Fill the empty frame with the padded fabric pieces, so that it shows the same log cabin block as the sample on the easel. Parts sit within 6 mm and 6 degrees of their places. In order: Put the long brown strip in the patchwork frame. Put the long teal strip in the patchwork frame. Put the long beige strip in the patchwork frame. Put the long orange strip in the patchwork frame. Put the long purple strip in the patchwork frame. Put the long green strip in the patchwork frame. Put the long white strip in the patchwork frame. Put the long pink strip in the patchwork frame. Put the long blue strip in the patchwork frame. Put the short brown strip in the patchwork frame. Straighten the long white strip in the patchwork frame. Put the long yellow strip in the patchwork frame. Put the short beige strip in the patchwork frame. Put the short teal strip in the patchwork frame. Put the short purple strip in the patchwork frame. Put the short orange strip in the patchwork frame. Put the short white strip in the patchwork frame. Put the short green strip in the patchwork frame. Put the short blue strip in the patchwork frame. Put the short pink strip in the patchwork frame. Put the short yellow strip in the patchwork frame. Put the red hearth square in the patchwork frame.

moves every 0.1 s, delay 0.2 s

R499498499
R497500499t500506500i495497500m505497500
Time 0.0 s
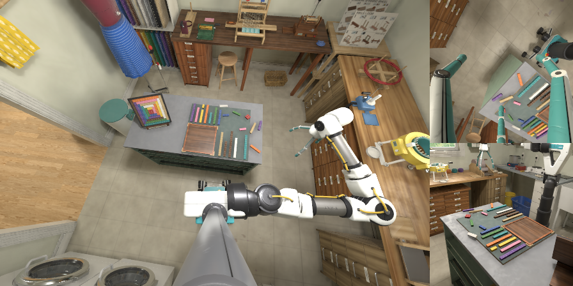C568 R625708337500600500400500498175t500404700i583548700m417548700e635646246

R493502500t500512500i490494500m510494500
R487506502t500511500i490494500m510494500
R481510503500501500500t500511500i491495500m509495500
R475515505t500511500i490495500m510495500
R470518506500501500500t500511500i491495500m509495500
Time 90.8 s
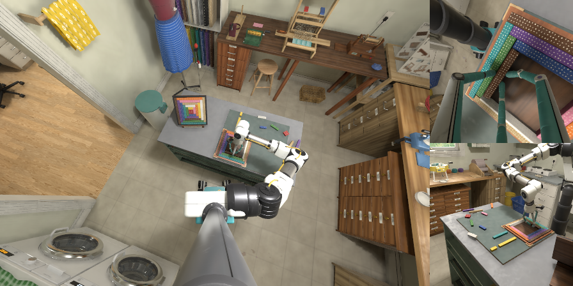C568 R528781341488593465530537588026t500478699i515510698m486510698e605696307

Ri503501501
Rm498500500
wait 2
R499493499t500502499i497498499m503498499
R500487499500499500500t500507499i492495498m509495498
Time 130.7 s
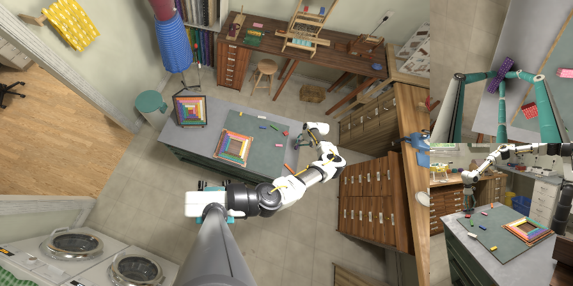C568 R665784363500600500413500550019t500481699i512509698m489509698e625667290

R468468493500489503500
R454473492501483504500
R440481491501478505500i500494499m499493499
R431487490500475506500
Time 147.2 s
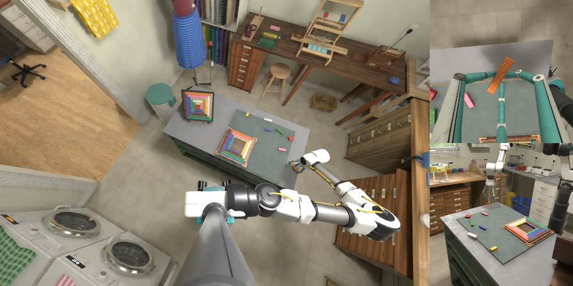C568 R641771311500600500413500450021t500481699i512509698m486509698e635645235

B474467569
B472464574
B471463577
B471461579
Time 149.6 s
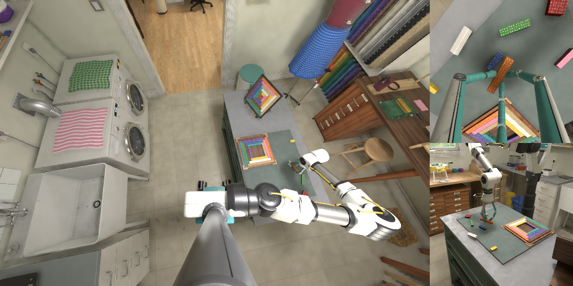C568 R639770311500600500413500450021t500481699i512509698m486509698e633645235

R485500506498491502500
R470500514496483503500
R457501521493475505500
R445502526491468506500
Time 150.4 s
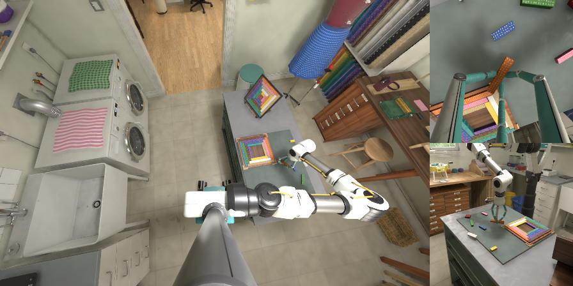C568 R622772319495599489437489423021t500481699i512509698m486509698e635650249

R428500532487459501500e483527581
R433501529488462500500
R440502525489467498500
R454504519491475498500
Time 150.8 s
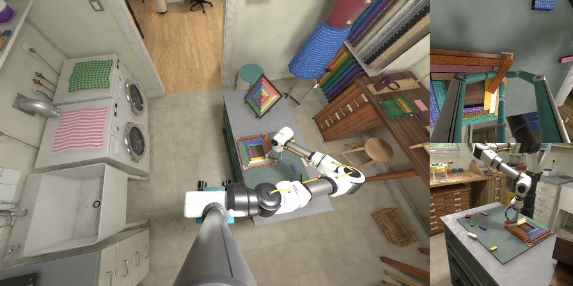C568 R597772329503596471483472405021t500481699i512509698m486509698e632659273

R468506512494482498500
R482504506
hold
hold
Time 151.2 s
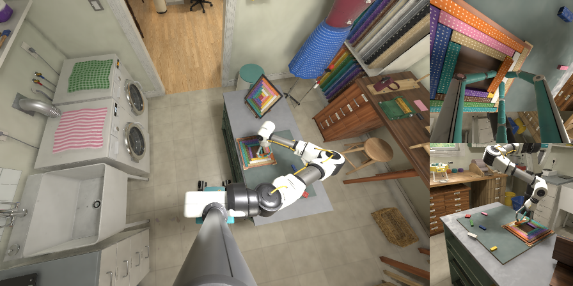C568 R584774335514592464509463408021t500481699i512509698m486509698e625666294

hold
hold
R494499502501499499500
R491500504501498499500
R491505503
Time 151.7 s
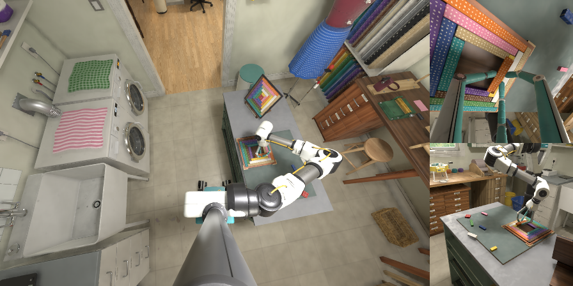C568 R583774335515592464511463408021t500481699i512509698m486509698e624667296

R494510500500499499500
R496510498
R496507497
R497505497500500503500
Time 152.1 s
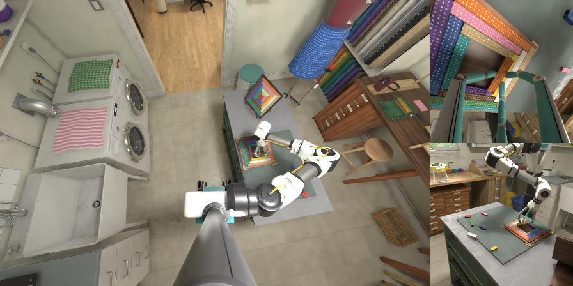C568 R581775336516592465512463408021t500481699i512509698m486509698e622668298

R499505497499500507500
R501504497499500508500
R502502497499500507500t500507498i501495500m500496500
R501500498499500505500t500502499i500498500m500499500
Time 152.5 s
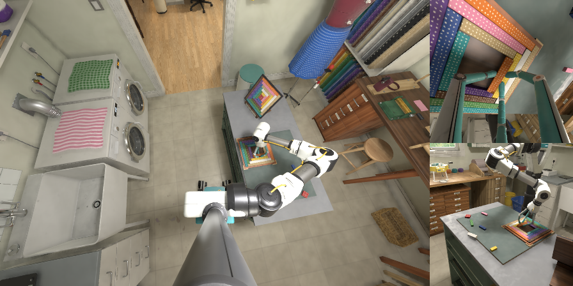C568 R580779335514592465513463408021t500481699i512509698m486509698e622669298

R500500498t500499500i501500500m499500500
Rt500499500i501501500m498501500
Rt500499500i502501500
Rt500498500i503501500m497501500
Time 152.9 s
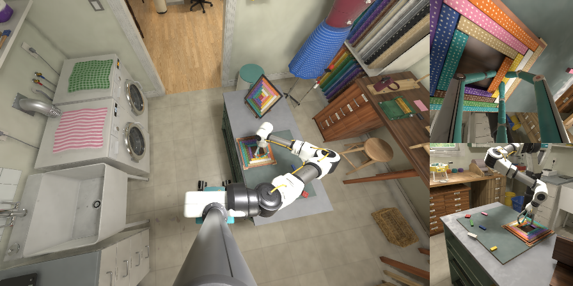C568 R580779335508593463515463409023t500479699i512509699m486510698e623669296

Rt500496500i507503500m494502500
Ri509504501m492503501
Ri509504501m492503502
Ri503501501m497501501
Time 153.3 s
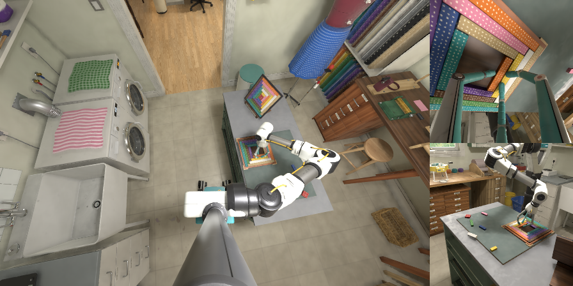C568 R580780335508593463516462409027t500477700i514510698m484510698e623669296

hold
Ri499499500
Rm499500501
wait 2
R499493499
R501487498
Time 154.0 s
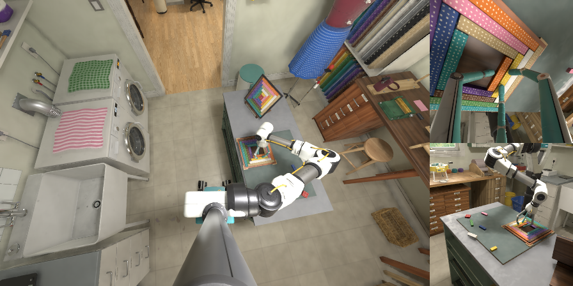C568 R580779335508593463516462409039t500475700i522513699m478513700e623669296

R507483498501503500500
R517484497501507501500m501499500
R534487495501513502500
R550490494502520502500
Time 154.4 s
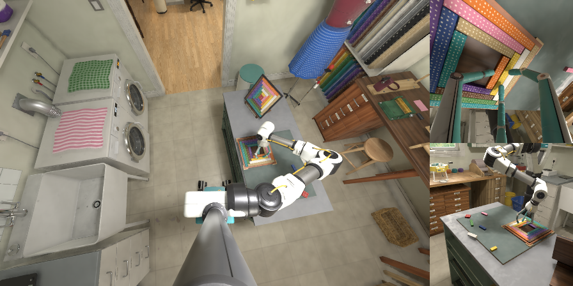C568 R582776335507593463514463408040t500474700i522513699m477513700e624668295

R565493491503526503500
R575495490503529503500
R580497489504531503500
R582498488504532503500
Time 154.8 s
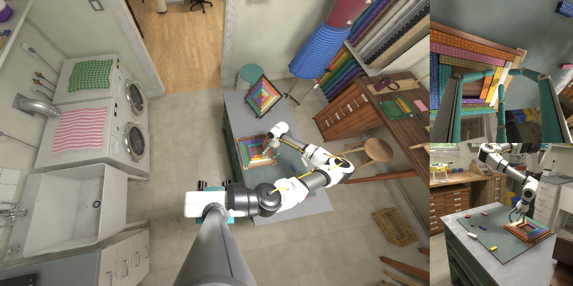C568 R597773333496594465494465407039t500474700i522513699m478513700e629663284

R582498488505533503500
R581497487505533502500
R581497487505533502500
R580498487505532501500
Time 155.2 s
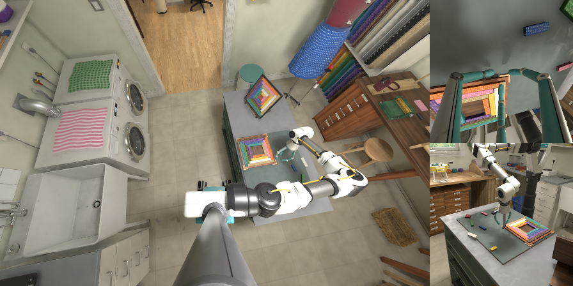C568 R620773331482594472466467412039t500474700i522513699m478513700e633658271

R580499487505532501500
R579500488506532500500
R573502488505530499500
R564504489505527499500e497510518
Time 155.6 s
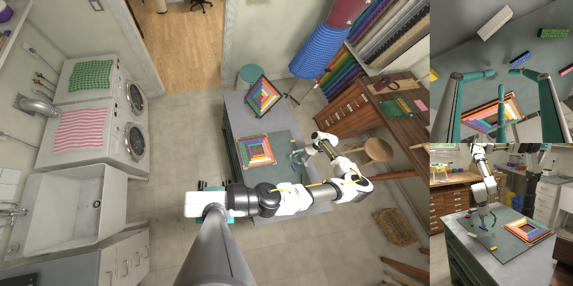C568 R648774328471595487434471431039t500474700i522513699m478513700e634656265

R548506491503520499500e495513524
R533506494502514499500
R518504497501508498500
hold
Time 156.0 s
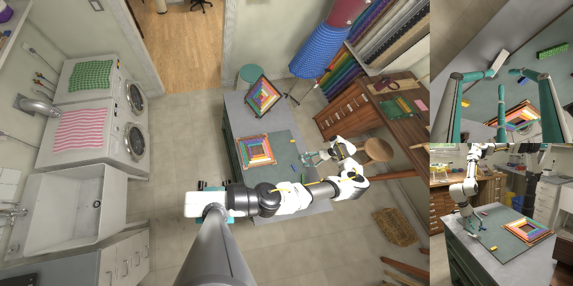C568 R668776326469595500417473452039t500474700i522513699m478513700e633658268

hold
hold
R498498498
hold
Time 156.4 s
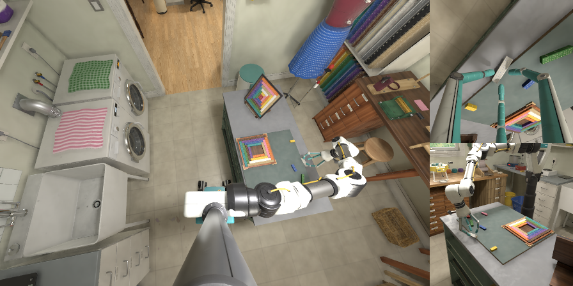C568 R672777326470595503414474456039t500474700i522513699m478513700e633659271

hold
hold
R497497498
hold
R497497498
R497497498
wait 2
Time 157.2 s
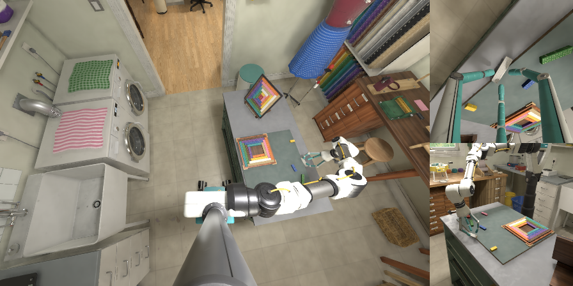C568 R672777325471596502414475456039t500474700i522513699m478513700e633659270

hold
R498500496498500500500
R498503493497499499500
R498504493497499499500
R497504495498500499500
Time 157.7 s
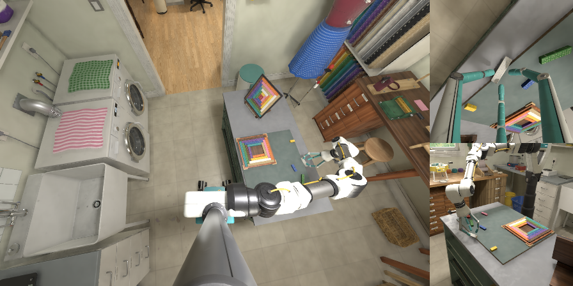C568 R672777325471596502414474456039t500474700i522513699m478513700e633659270

R496505497
R494508498
R494510499
R494509499t500503500i498499500m504498499
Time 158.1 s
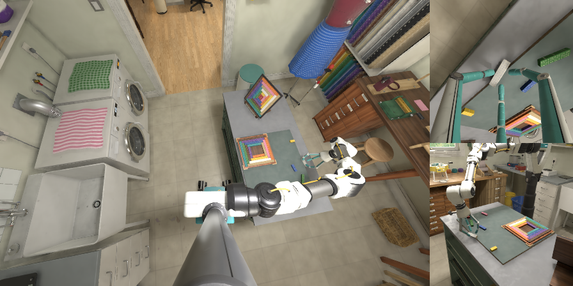C568 R672779324471596499414474456039t500474700i522513699m478513700e632660271

Rt500505500i496498500m505497499
R497502498t500505500i496498500m505497500
Rt500505500i496498500m504498500
Rt500500499i496497500m504498500
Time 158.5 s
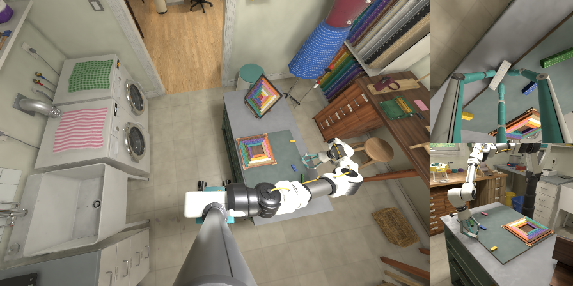C568 R671783324471596499414474456031t500478700i519512699m482510699e632661272

R497498498t500501500i500499500m501499500
Rt500506498i495497498m506496498
Rt500509498i492495497m509495497
R498497499
R498491499
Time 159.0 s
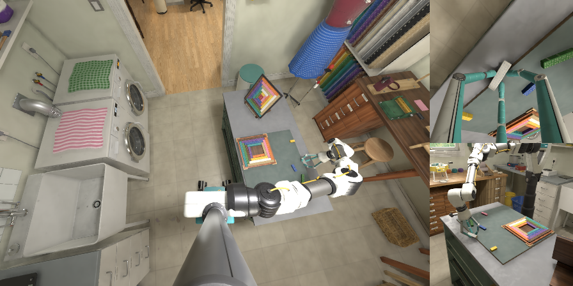C568 R671783324471596499414474456025t500480699i516510699m485509699e632662272

R496483499
R490475500500501498500
R481470503501501497500
R466471507502503493500
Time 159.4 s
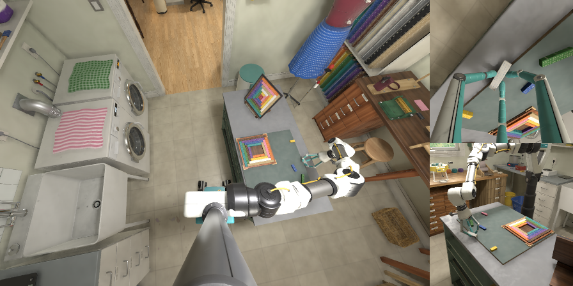C568 R670780323471596499414474456022t500480699i514510698m488510699e632661271

R451476511503504490500
R436482516503506487500
R426488519504507485500
R420492522504507485500
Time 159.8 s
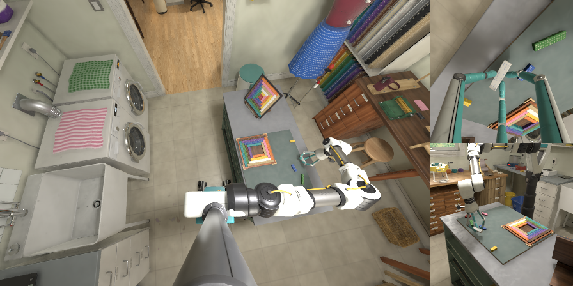C568 R660773327480598501411482459022t500480699i514510698m488510699e634653258

R417495522505508485500
R417496522505508484500
R418498522504508484500
R418498523504508484500
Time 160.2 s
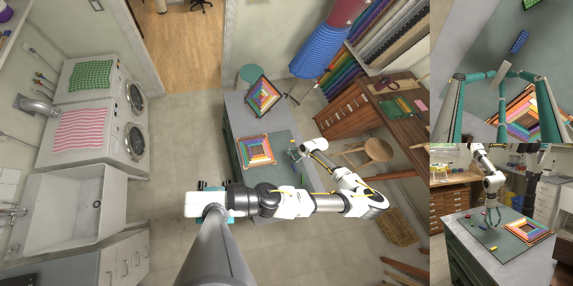C568 R637771334498600505406500466022t500480699i513510698m488510699e635649251

R419499524503508484500
R420500523503508484500e492532559
R421502523503508483500
R427504521502507484500
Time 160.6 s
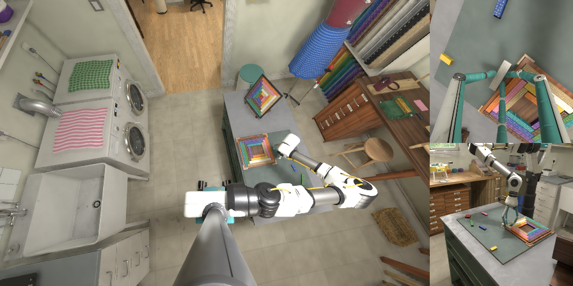C568 R612771341517598508405519474022t500480699i513510698m488510699e635654260

R435508518502506486500
R450511513501505489500
R465513509501503492500
R480509504
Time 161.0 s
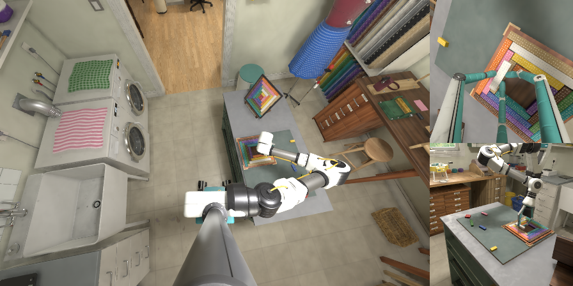C568 R591773348534594508408535482022t500480699i513510698m488510699e629667283

hold
hold
R498500499
hold
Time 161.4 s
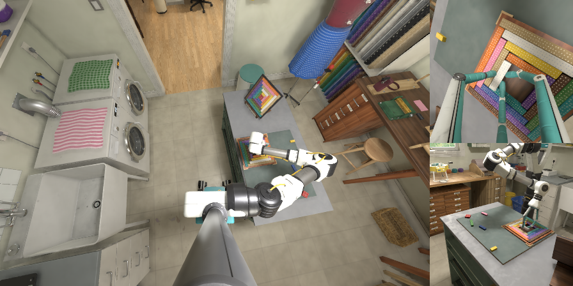C568 R585776349540592508410540484022t500480699i513510698m488510699e624674293

hold
R500506500501501500500
R501512500501502500500
R502513500
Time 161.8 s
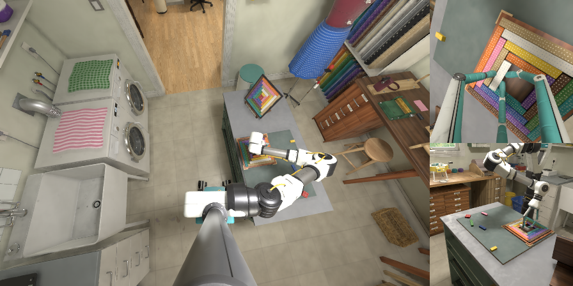C568 R585776350539592508410540484022t500480699i513510698m488510699e623674294

R503510501
R503505500
R503503500t500505499i497497499m503495499
Rt500502500i499499500m501498500
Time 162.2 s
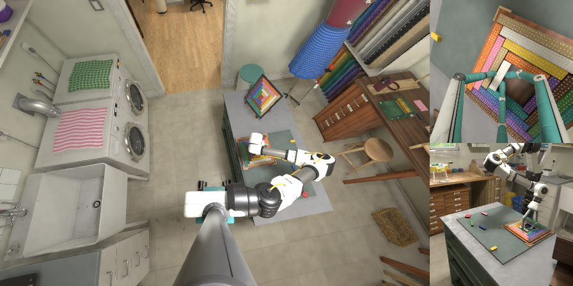C568 R586780350540592508410540486021t500480699i513509698m488510699e623676294

Rt500499500i501500500m499500500
Rt500499500i502501500m499501500
Rt500498500i502501500m498501500
Rt500498500i503501500m497501500
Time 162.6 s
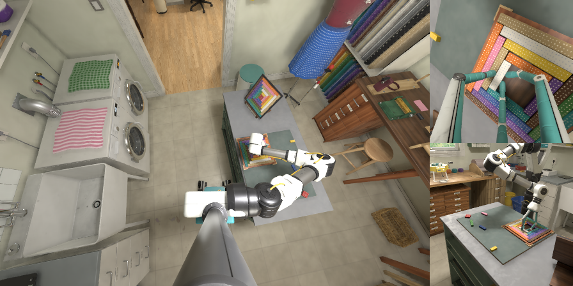C568 R586781350539592508410540486024t500479700i514510698m488511699e623676294

Rt500496500i505502500m494502500
Ri505502501m493502501
Ri504501501m494501501
Ri503501501m494501501
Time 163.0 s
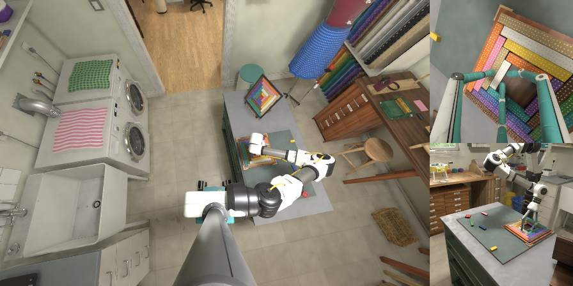C568 R586781350540592508410540486030t500476700i517511698m485512699e623676294

Ri504501501
Rm496501500
Ri504502501
hold
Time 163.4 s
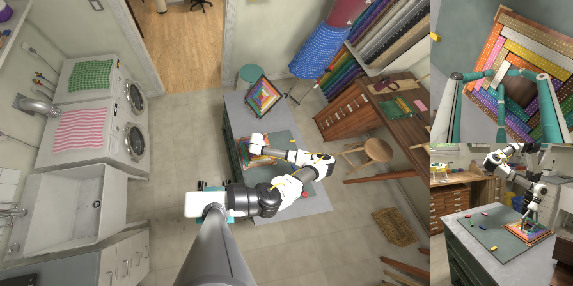C568 R587781350540592508410540486037t500474700i520512699m478512699e623676294

hold
R499493499
R500487498i504502501m500501501
R505482494500501501500i502501501m501500501
R513481488500502502500i499500500m502500500
R526484478500504504500
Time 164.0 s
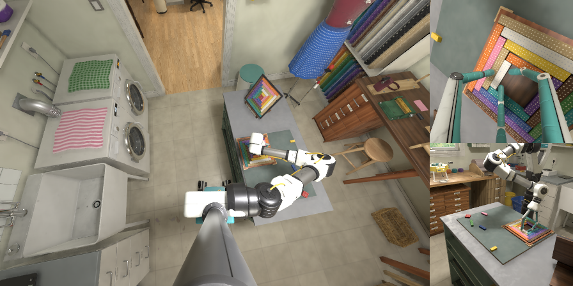C568 R587779350540592508410540486041t500474700i524513700m476513700e623675293

R539487468499506506500i498499499
R550491458499507508500
R557493452499508509500
R562495448499509510500
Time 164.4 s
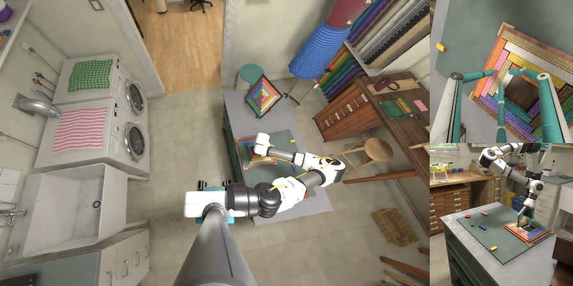C568 R592775346537593506408538488040t500474700i523513700m478513700e629669284

R563496447499509510500
R563497447500509510500
R563497447500509510500e501463433
R564497447500509510500
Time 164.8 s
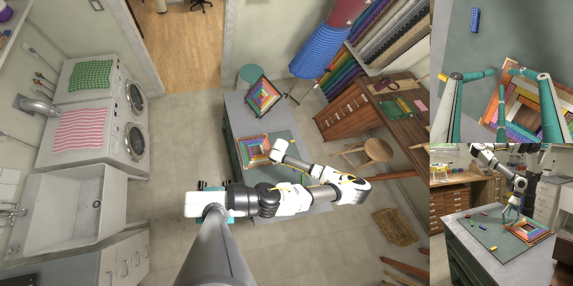C568 R612773329526596502404526498039t500474700i522513699m478513700e635656261

R564498447501509510500
R564499446501509510500
R563500446501509510500
R559501450501509509500
